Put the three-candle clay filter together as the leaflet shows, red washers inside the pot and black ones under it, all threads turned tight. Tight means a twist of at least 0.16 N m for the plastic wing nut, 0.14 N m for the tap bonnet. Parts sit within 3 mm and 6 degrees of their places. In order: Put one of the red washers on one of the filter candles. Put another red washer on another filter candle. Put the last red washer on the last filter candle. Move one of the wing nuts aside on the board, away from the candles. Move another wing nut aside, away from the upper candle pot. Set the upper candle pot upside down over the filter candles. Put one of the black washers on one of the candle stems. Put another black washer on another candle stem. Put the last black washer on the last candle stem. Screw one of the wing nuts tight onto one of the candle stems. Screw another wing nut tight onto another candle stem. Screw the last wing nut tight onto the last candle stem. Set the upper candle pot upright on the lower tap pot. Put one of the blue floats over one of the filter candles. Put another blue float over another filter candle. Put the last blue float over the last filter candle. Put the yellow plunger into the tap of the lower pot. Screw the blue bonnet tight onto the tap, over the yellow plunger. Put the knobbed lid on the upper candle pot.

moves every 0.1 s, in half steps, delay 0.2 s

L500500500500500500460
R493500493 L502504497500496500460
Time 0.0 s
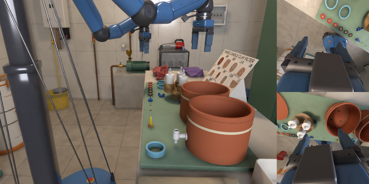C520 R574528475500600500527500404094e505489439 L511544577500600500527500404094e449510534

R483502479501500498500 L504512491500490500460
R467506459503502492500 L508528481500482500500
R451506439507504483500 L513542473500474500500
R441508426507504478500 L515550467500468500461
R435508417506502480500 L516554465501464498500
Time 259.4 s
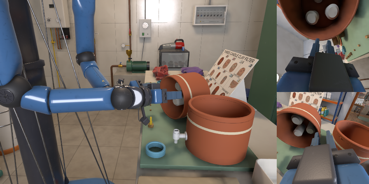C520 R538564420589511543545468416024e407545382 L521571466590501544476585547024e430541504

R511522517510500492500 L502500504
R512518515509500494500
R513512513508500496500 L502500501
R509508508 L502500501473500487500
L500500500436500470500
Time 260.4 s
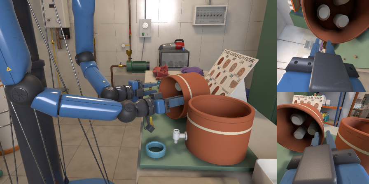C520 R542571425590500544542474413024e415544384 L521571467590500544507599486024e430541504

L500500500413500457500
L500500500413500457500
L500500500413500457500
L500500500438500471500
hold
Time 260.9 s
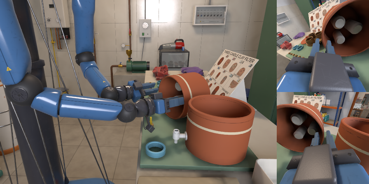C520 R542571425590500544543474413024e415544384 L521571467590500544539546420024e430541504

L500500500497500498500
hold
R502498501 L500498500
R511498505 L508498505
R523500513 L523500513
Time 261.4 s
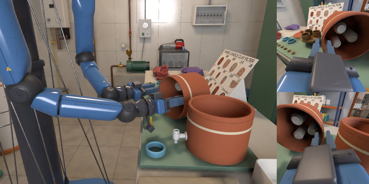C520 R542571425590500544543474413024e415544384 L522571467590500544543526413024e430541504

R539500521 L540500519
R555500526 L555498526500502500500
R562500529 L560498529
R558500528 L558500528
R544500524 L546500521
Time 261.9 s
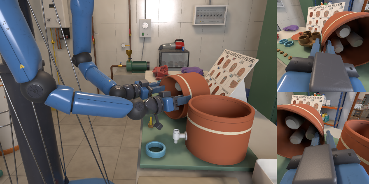C520 R552571430590500544542474413024e425543386 L532571472590500544542526413024e427542500

R528500516 L527498513
R513500506500500500500 L513498506
R503500502
R500498500
R500498500500500500476 L498498499500500500476
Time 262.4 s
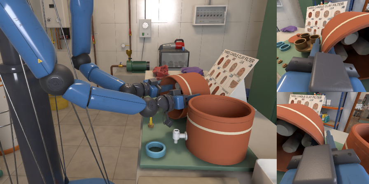C520 R561571434590500544542474413024e437539390 L541571476590500544542526413024e427543494

L500500500
hold
hold
hold
hold
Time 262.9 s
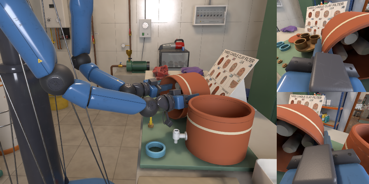C520 R561571435590500544542474413011e438539390 L541571476590500544542526413011e427543494

hold
R500496500 L500494500
R500488500 L500488500
R499476502499498502500 L500474500499500502500
R497460501499498502500 L497460501499500502500
R496452499498500499500 L496452499497500501500
R496452499497500501500 L496456499496498499500
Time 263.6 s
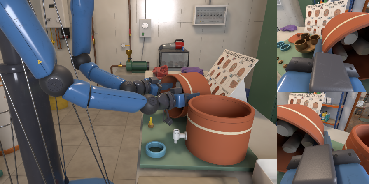C520 R562569435590504544544475414011e436539390 L541569476590504543541527413011e426543495

R495456497496500499500 L497462498496500499500
R498460496497502498500 L499466497496500499500
R497462498497502498500 L499470497496500499500
R497460498496502499500 L498464499494500501500
R496460499496502502500 L497462501494500501500
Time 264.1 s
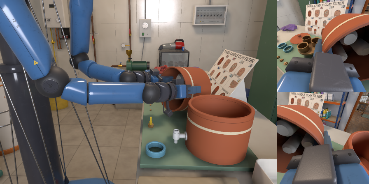C520 R562563435589511545547476415011e434540389 L541561476589511544539528412011e424542496

R496462499495502504500 L497464501493500503500
R496458502494502506500 L496462502491498506500
R501452503491502511500 L499454504491498511500
R503446499488502514500 L503448502490500515500
R505440492489508517500 L512442496488502518500
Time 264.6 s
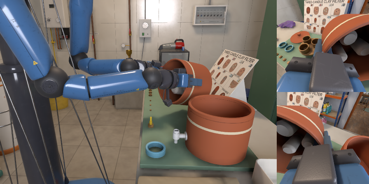C520 R562555435587523544549476416011e433540389 L542554477588523542536526410011e423542496

R507438483490512519500 L521440490489506521500
R507442471490518519500 L530442484491512518500
R508446462491524518500 L537448476492516516500
R510448456492526516500 L543448471493520517500
R510450456492526516500 L547448469496520517500
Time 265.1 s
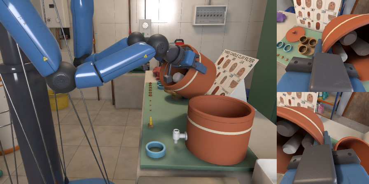C520 R564542431582548532547478414011e441537391 L548541474583548529520522405011e431544489

R510452456493526517500 L545450467496520517500
R509454458495526518500 L544452466498522518500
R507456457495526518500 L545454465498522518500
R507460457495526518500 L544458462500522519500
R506464458497526519500 L544462462501522520500
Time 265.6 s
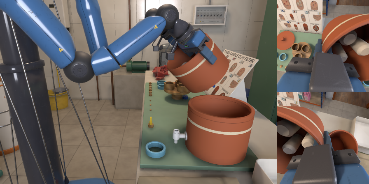C520 R568531419574567511529482406011e454530394 L562530464574567507492519402011e457544478

R506470458497526519500 L543470459501522520500
R505480460498526521500 L542478458501522520500
R503486459500526522500 L540484457503522521500
R503490459500528522500 L541488455506524520500
R502494461500528522500 L541490453506524520500
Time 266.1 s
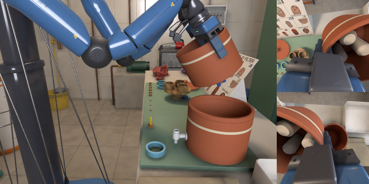C520 R571525407557582495510487401011e468519396 L576525453557582492466514407011e485534472

R502496461502526523500 L539494451507524522500
R501498462503526521500 L536494452508522520500
R499496466504524519500 L534494455508522517500
R497494472502522518500 L526494460507518514500
R496492481501516513500 L516492472507512512500
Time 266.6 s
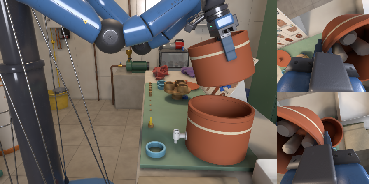C520 R573526397536592489489492401011e479507393 L589526440535593486443509419011e504519466

R493492488499510509500 L505490484506508506500
R492492495497506505500 L497488493
R491490499 L493488500
hold
hold
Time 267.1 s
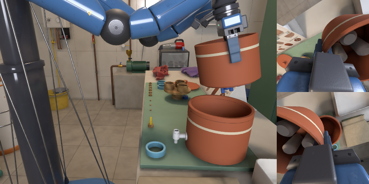C520 R574527393528595489480494402011e483501391 L594526434526595486434507425011e511510462

hold
R489492491 L489490491
R483492479494502501500 L484490480501500498500
R475492465 L476488467
R471490457494502498500 L471488457501500496500
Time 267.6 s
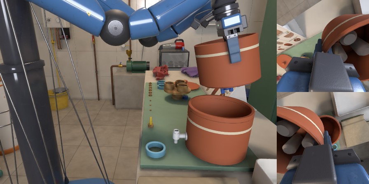C520 R573527392528595488480494402011e483501391 L594527433526595485434506425011e511510462

R470490451 L469488453
R469492453494502498500 L470490454501500496500
R471492453494502498500 L470490454501500496500
R472494455 L471492457
R472498458495502504500 L474496459502500501500
